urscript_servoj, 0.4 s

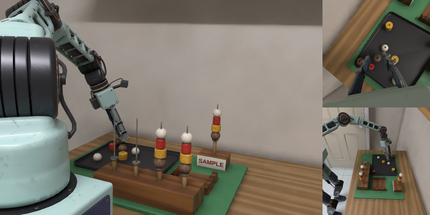R joints -43 72 -36 53 14 53 66, 703 238 910, 31 -27 -91, -65 -76 1, 44. Torso joints 423. Base. Camera -258 -327 1256, 90 39 -22, 40 -92 3
servoj([-0.7551, 1.2483, -0.6338, 0.9181, 0.2369, 0.9294, 1.1436])
rq_move(174)
set_torso([0.423])
set_base([0.000, 0.000, 0.0000])

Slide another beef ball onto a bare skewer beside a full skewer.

servoj([-0.7517, 1.2675, -0.6294, 0.9185, 0.2402, 0.9019, 1.1512])
set_base([0.000, 0.000, -0.0001])
